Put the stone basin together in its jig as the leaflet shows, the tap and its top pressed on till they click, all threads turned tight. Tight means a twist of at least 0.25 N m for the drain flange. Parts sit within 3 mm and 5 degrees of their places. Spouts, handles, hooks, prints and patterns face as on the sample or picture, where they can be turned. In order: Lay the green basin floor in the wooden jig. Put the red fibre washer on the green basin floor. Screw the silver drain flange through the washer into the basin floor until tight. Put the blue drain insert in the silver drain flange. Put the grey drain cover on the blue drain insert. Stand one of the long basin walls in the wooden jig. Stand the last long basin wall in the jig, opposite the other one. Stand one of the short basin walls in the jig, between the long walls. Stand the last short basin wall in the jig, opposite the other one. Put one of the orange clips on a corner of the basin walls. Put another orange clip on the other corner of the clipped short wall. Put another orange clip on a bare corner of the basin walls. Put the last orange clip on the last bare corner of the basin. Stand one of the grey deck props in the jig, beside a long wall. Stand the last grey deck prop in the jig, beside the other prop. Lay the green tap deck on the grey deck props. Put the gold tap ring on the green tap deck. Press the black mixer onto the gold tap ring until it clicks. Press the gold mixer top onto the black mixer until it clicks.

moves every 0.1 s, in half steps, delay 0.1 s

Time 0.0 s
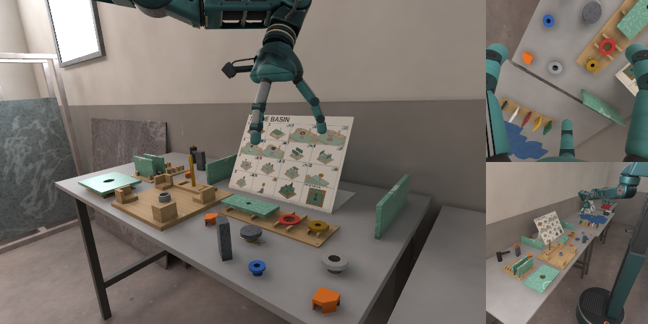C515 R515524386500600500560500580148t500416653i573542653m427542653e461455391

hold
R497504508500494500500t500506500i495497500m505497500
R494512521500486503500t500512500i490494500m510494500
R486524542498474504500t500511500i490494500m510494500
R481530560498462507500t500509500i491495500m509495500
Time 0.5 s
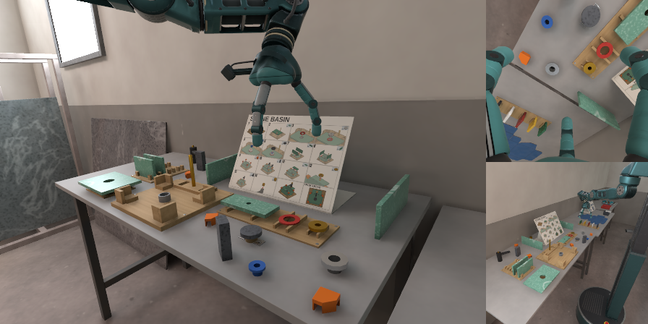C515 R514526390499600500551501586131t500426653i564537653m436537653e460459394

R467544580498450510500t500506500i491495500m509495500
R460546597499438511500t500505500i491495500m509495500
R445552604501432510500t500505500i491495500m509495500
R437546607504430510500t500507500i492495500m508495500
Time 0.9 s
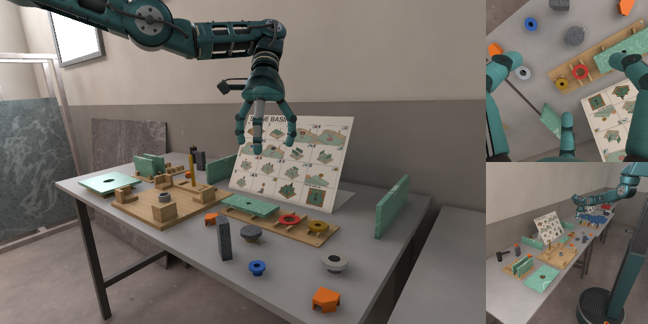C515 R506536409492600497511504599111t500433653i554531653m446531653e450474406

R423542603505432509500t500508500i497498500m503498500
R415534600507434507500t500508500i497498500m504498500
R405528592507438505500t500502500i493496499m507496499
R398520587508440503500t500520498i469482493m531482493
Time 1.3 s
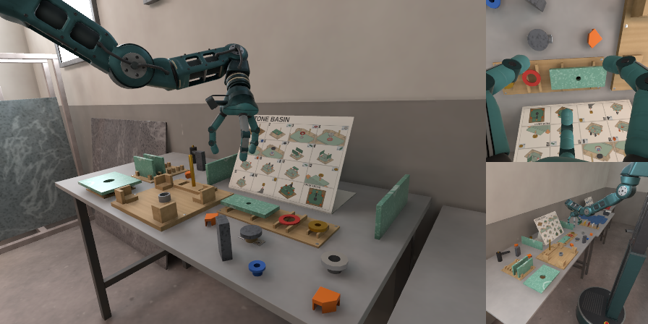C515 R490543428488599496468500595098t500442653i549529653m451528653e437488413

R393516581507444502500t500501500i499500500m500500499
R389512580507446502500t500507499i496498500m504498500
R388508575508448501500t500493500i516509502m484509502
R386506574508448501500
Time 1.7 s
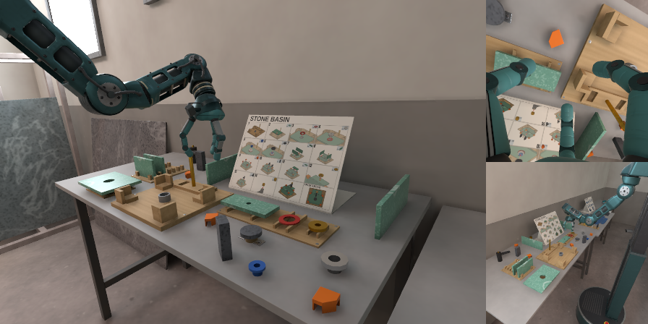C515 R468546445489599495433496574078t500449652i539522652m461523652e418501416

R384504571508450501500
R384502568507452499500t500498500
R381500568507452499500
R381500568506454500500
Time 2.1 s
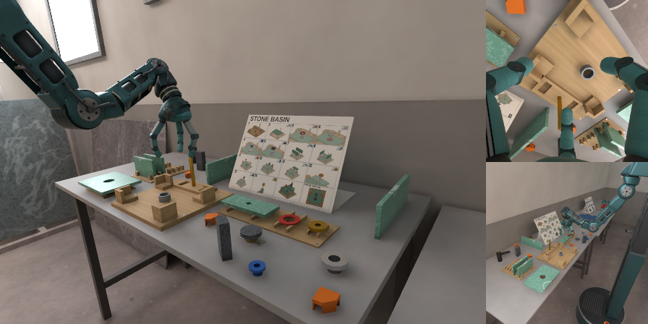C515 R440546461492600497409494541093t500445652i547527652m453527652e399510416

R381500565506454500500
R381498565504454499500
R380498563506454498500
R378496565506454498500
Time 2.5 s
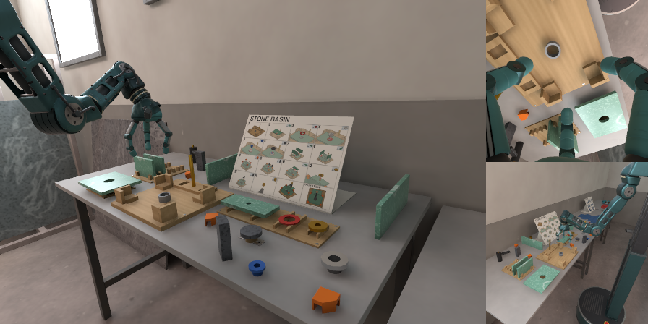C515 R415546475495600498400495508093t500445652i547527652m453527652e387511418

R380498563504456499500
R381496565504456499500
R380498563504456499500
R380496563504454499500
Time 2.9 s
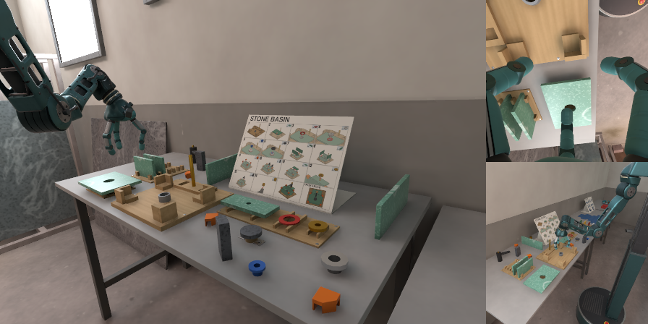C515 R389546489497600499403497475093t500445652i547527652m453527652e377509422

R379496562503454497500
R379496562503456497500
R383496561503458497500
R392496556503460497500
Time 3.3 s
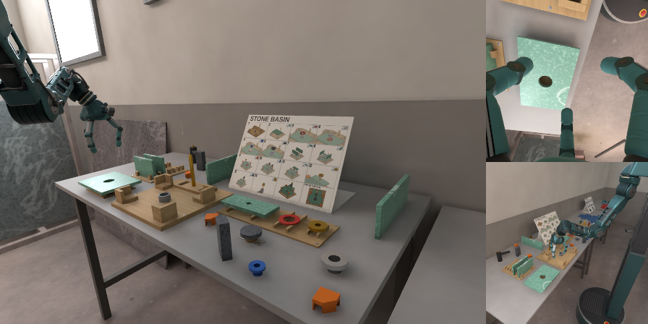C515 R364545502500600500416500446093t500445652i547527652m453527652e366503430

R406496548503464500500
R425498539503472500500
R444498531501480499500
R458498521501484499500
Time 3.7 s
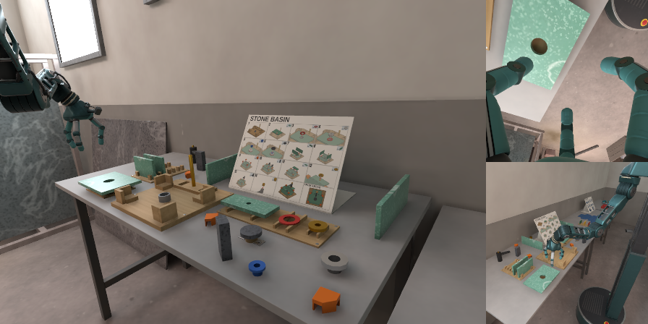C515 R347545510501600501430501429093t500445652i547527652m453527652e357495436

R477498513501490501500
R491500505501496501500
hold
hold
hold
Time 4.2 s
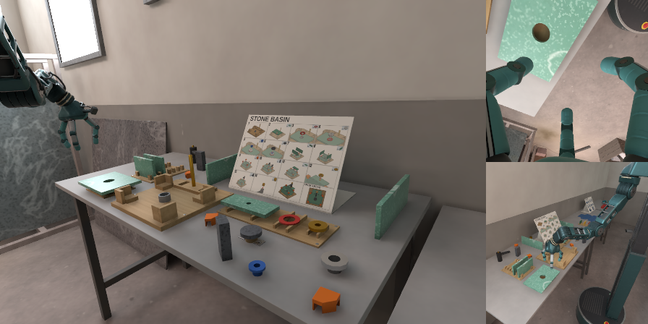C515 R344544512501600501433502426093t500445652i547527652m453527652e356494437

hold
R500504500
R500514500e500514500
R500528500e500532500
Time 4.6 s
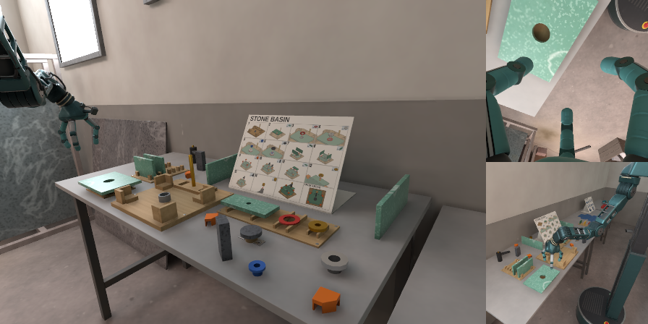C515 R344545512501600501433502426093t500445652i547527652m453527652e356494437

R501542499e500544500
R500552500e500544500
R500554500e500542500
R500546500e500542500
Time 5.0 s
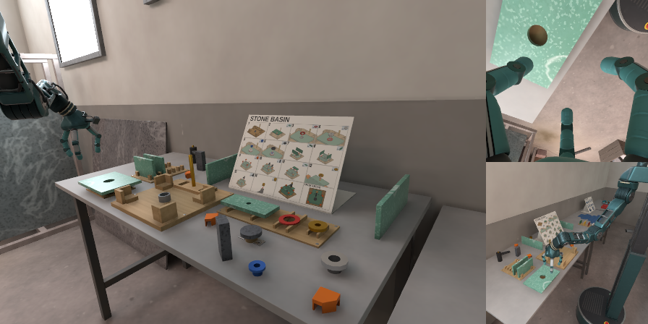C515 R344556512501600501433502426093t500445652i547527652m453527652e356504437

R500540500e500542500
R500540500e500542500
R500540500e500542500
R500540500e500542500
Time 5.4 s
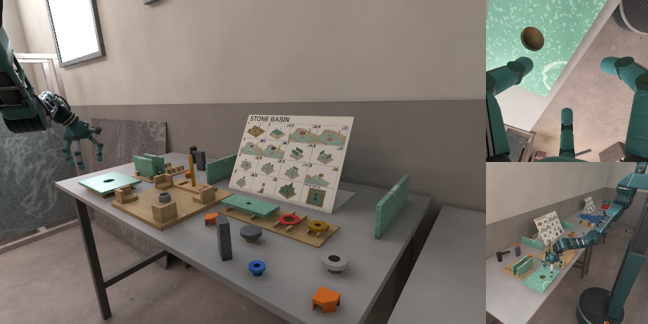C515 R344564512501600501433502426093t500445652i547527652m453527652e356510437

R500540500e500542500
R500542500e500542500
R500540500e500542500
R501532499e500540500
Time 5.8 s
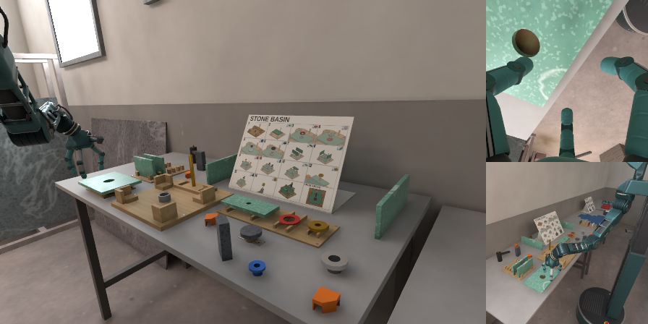C515 R344573512501600501433502426093t500445652i547527652m453527652e356522437

R500518500e499530501
hold
R500498500
hold
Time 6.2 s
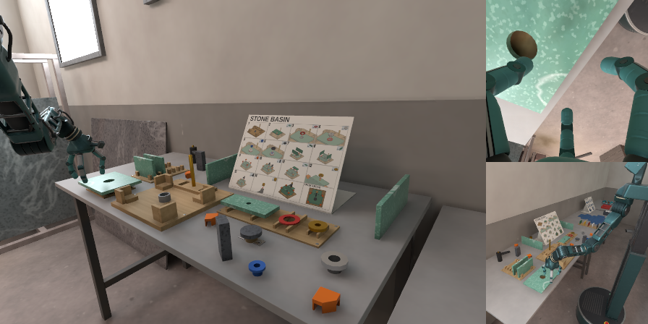C515 R344575512501600502433502426093t500445652i547527652m453527652e356525437

hold
R501504501
R504516504
R507528507
R508540509500502500500
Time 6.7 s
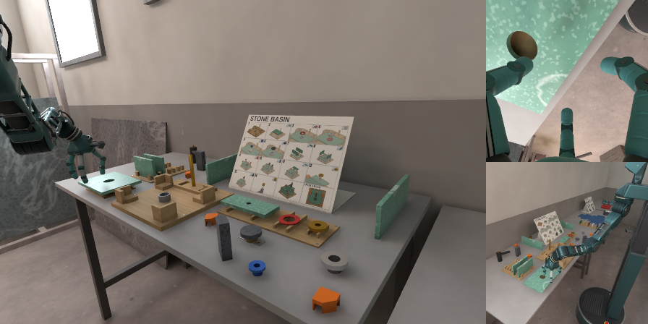C515 R345578512501600501433502426093t500445652i547527652m453527652e356525437

R506546510
R504544507
R501536501
R500520500
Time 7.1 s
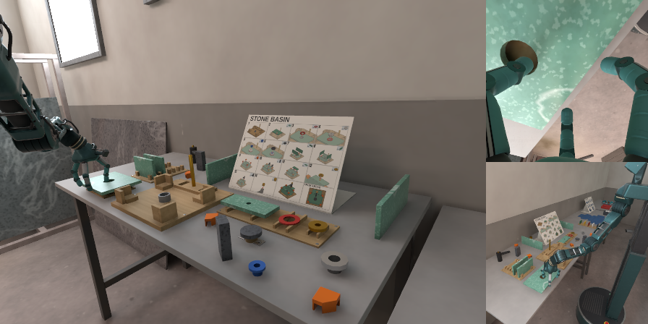C515 R346586514501600501432501427093t500445652i547527652m453527652e356524439

hold
hold
hold
R500500497t500506500i495497500m505497500
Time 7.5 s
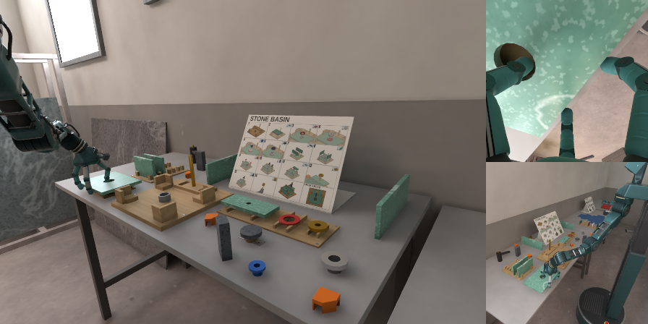C515 R346588514501600501432502427093t500445652i547527652m453527652e356523439

Rt500512500i490494500m510494500
R499500499t500512500i489494500m511494500
Rt500499500i490494500m510494500
R497500497t500498500i490494500
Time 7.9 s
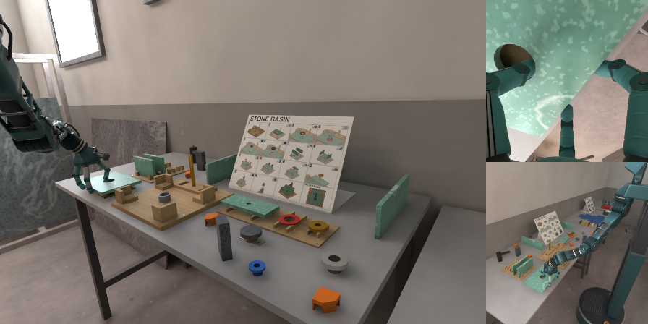C515 R346588514501600501432502427076t500451653i539522652m462522652e356524439

R496500496i490494500m499501500
R497500497i493496500m500500501
R497502497t500522496i478487491m524486492
Rt500543486i459476473m546474473
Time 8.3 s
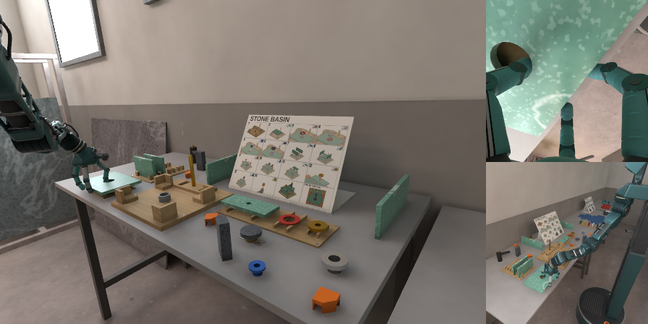C515 R345588513501600501432502427067t500448653i530518652m467519652e356524438

R497500497t500556474i449471454m553469454
R499498499t500558473i455474460m544475463
R500498500t500560475i467480473m531481475
R503502503i484487489m515488490
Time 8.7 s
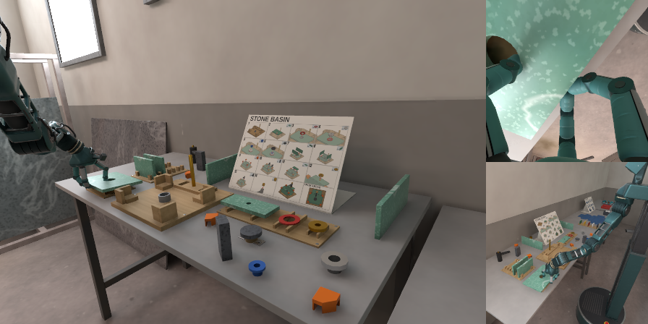C515 R344588512502600502432503427036t500437651i507504640m493504640e356525437

R501502501i478487483m522487483
R500500500i477487480m523487480
R499500499i476486478m524486478
R499498499
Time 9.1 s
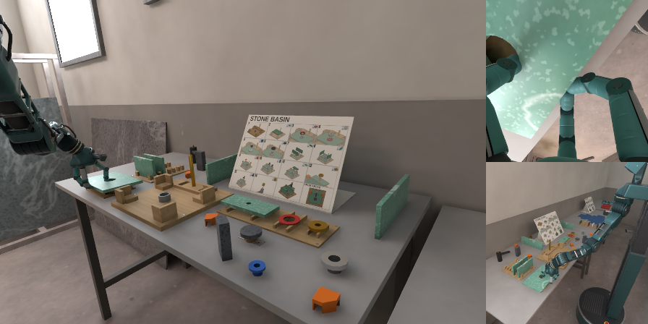C515 R344588512502600502432503427036t500437650i507504641m493504641e356525437

R497498497
hold
R496500496
hold
hold
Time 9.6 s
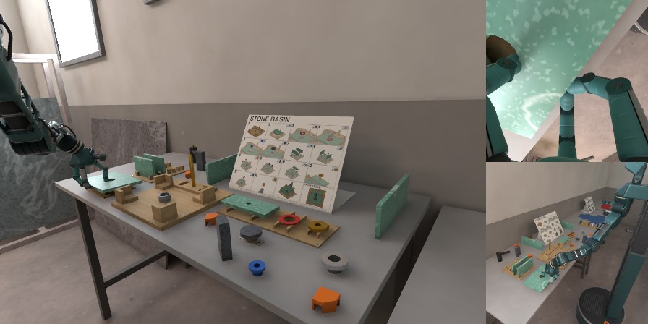C515 R344588512502600502432503427036t500437651i507504641m493504641e356525437

hold
hold
R500500497503500495500
R499502499511500488500
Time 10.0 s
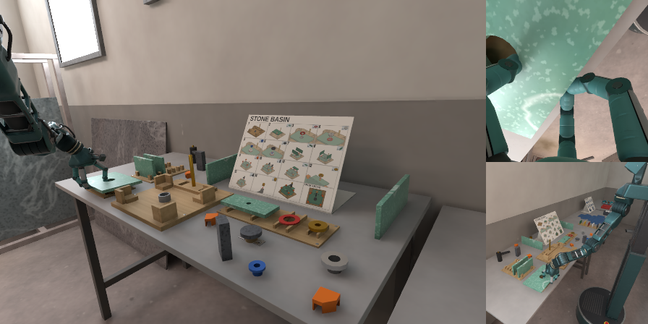C515 R343588512502600502432503427036t500437650i507504641m493504641e355526436

R499496499513500488500
R500480500515500490500m523487479
R504458496
R513444488506500495500
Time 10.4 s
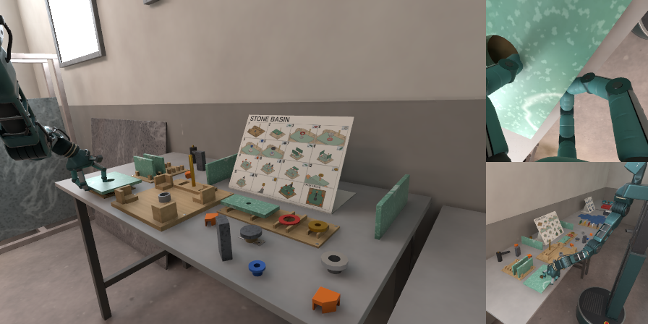C515 R343589511509599509433512427036t500437651i507504641m493504641e354528433

R534444472
R555444457505498493500
R569450445
R573454444
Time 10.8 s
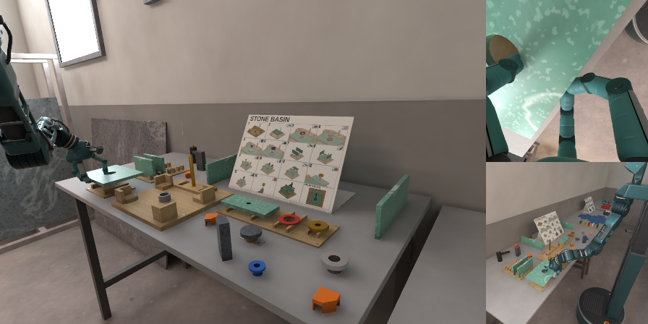C515 R352578505510599510434514427036t500437651i507504641m493504641e360536425

R575464439
R574468442
R573474441
R576478441507502496500
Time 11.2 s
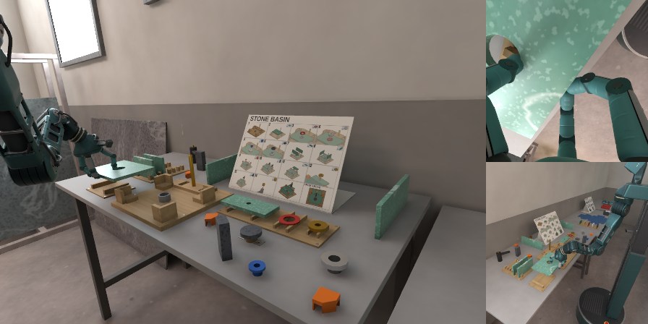C515 R367572493510599510434514426036t500437651i507504641m493504641e369544414

R576480438
R576482438506502498500
R576486438506502498500
R577490440506502498500
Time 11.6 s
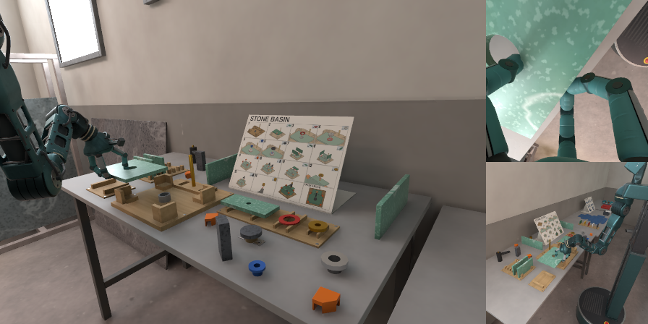C515 R383570480509599511433514428036t500437651i507504641m493504641e376548402

R576496441
R577502442
R574510445
R573520449503498495500
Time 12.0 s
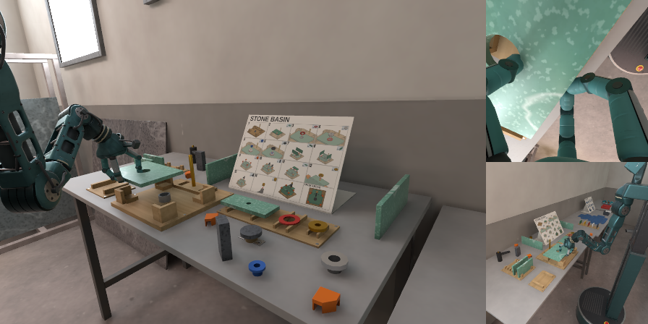C515 R400572468509599511432514428036t500437651i507504641m493504641e380551390

R562526458
R550528466502498493500
R530526479
R510524491
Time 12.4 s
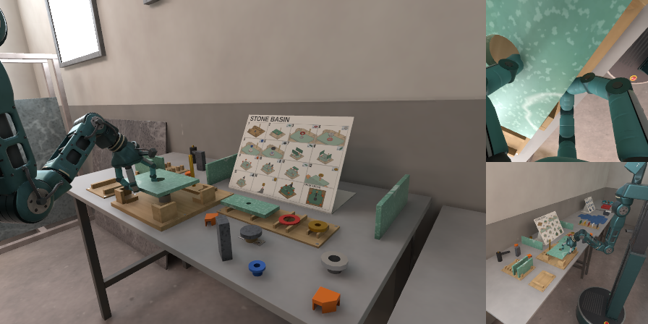C515 R411577460509599510433514427036t500437651i507504641m493504641e380551384

R501512499
hold
R500490500
hold
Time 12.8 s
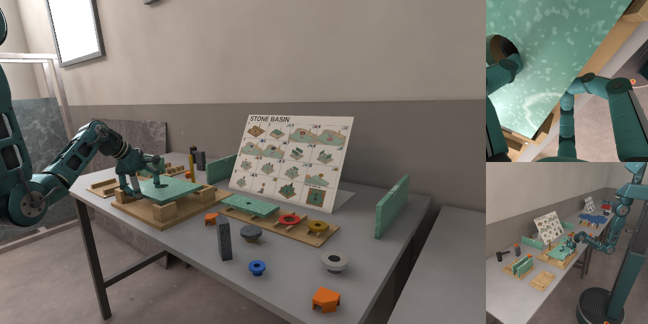C515 R413582460510599510433514427036t500437651i507504641m493504641e379551381

hold
R499492499506500495500
R500494500507500493500
R503498500
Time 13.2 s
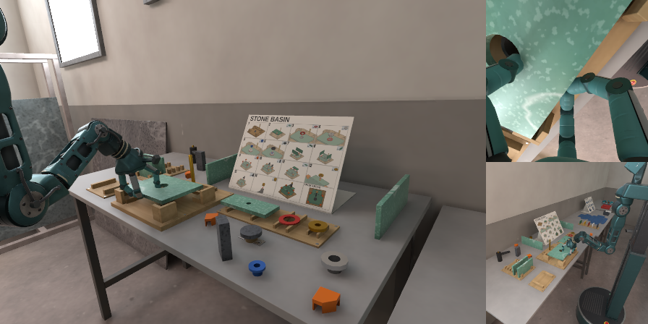C515 R413582460511599511434515427036t500437651i507504641m493504641e379551381

R503502500506502495500
R501508499
R499510499
R499510499
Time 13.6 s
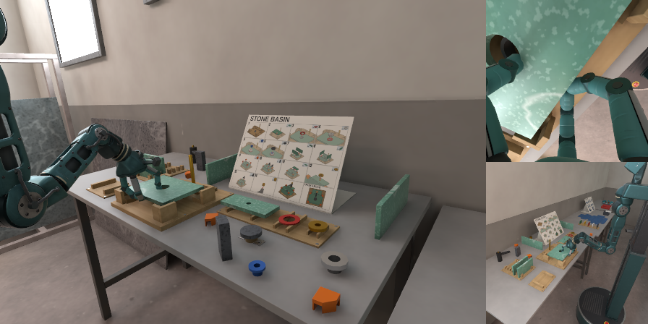C515 R413585460511599511433516428036t500437651i507504641m493504641e379551380

R500504500
R500504497
R500500497
R499498499
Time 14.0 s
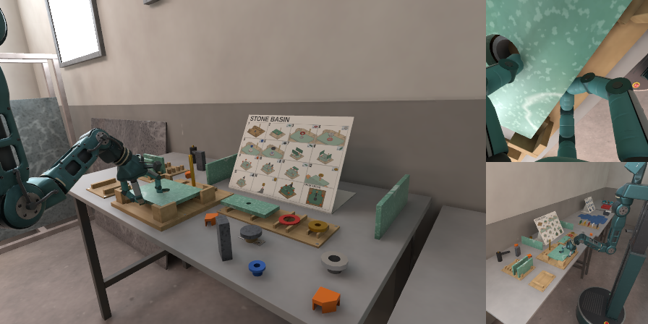C515 R413587460511599511433516428036t500437651i507504641m493504641e379551379

R500498500
hold
R500498497
hold
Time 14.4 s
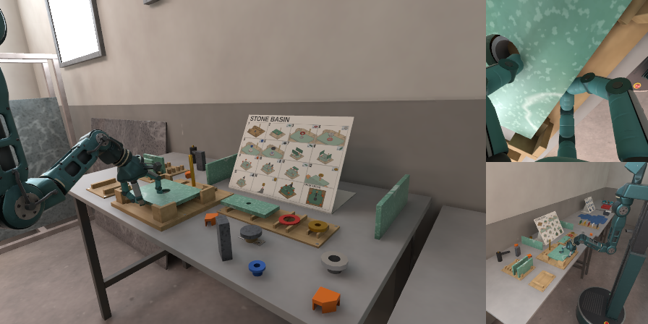C515 R413588460512599512433517428036t500437651i507504641m493504641e378551379

hold
R500502500499500501500t500563478i478487480m522487480
R501500501t500556486i489493492m511494492
R503500503t500532498i515508507m485509507
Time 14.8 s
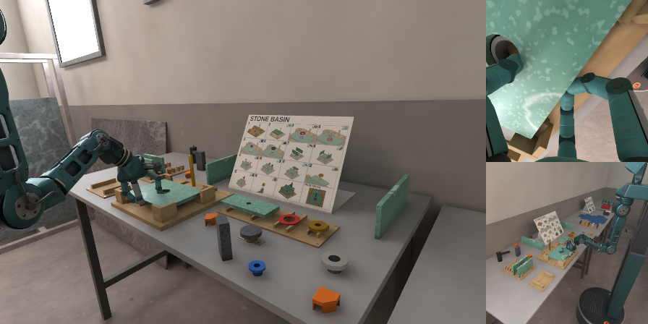C515 R414587460511599511433516427036t500437651i507504641m493504641e379551380

R504498504t500514502i535520511m465520511
R505496506t500512501i539523510m461523510
R507496505t500510500i536521504m464521504
R504498502t500508500i517510500m483510500
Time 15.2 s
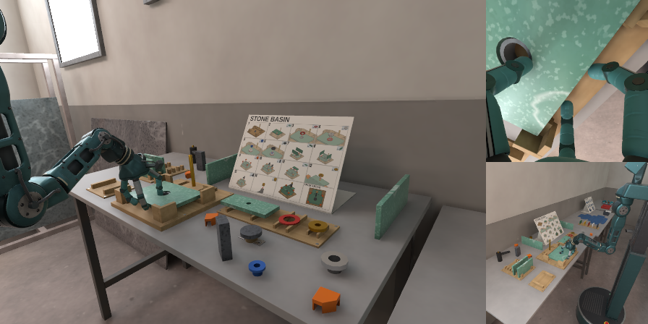C515 R415586462512599512433517428087t500446652i543525653m457525653e379551381

R503496503t500507500i503501500m498501500
R504494504t500506500i495497500m505497500
R505494506
hold
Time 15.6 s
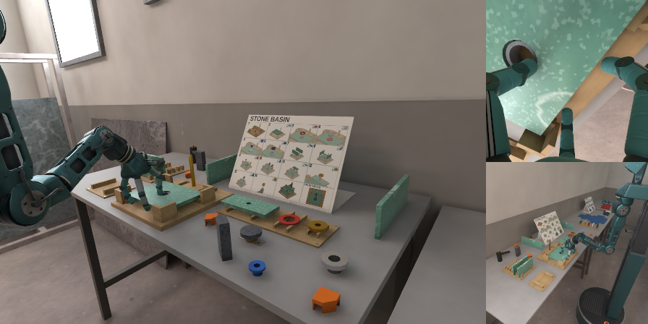C515 R416585463511599512433516428086t500452652i546527652m454526652e380551383

Rt500499500
Rt500497500
Rt500496500
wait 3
R500482500t500505500i496497500m504497500
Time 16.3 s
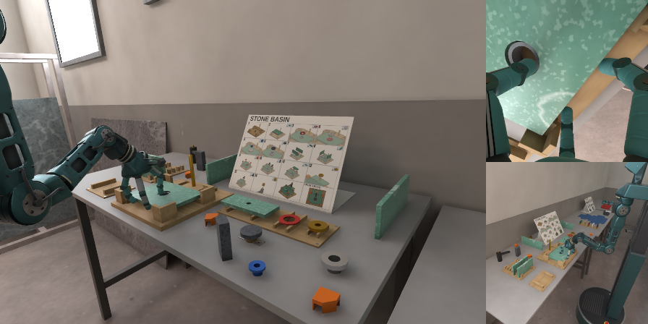C515 R416585463511599512433516428087t500449652i545526652m455526652e380551383

R503464500
R520454504499506501500t500505500i496497500m504497500
R541454510500512503500t500505499i493496499m507496499
R568466517500518506500t500517497i478487495m522487495
